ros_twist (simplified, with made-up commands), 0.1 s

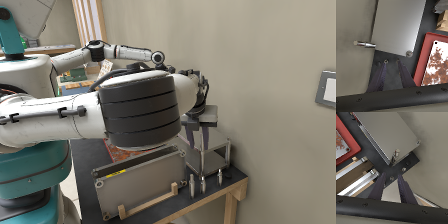R 537 -185 209, 28 24 -93, 73 -68 4, 36. L 624 213 200, 12 -13 -98, -92 -38 -7, 36. Base. Camera 192 -678 582, 39 84 -38, 89 -44 -5

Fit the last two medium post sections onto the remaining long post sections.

right_twist: {linear: {x: -0.061, y: -0.013, z: -0.129}, angular: {x: 0.25, y: -0.14, z: -0.66}}
right_gripper: {position: 0.036}
left_twist: {linear: {x: -0.051, y: 0.004, z: -0.120}, angular: {x: 0.24, y: 0.19, z: -0.64}}
left_gripper: {position: 0.036}
cmd_vel: {linear: {x: 0.000, y: 0.000}, angular: {z: 0.00}}
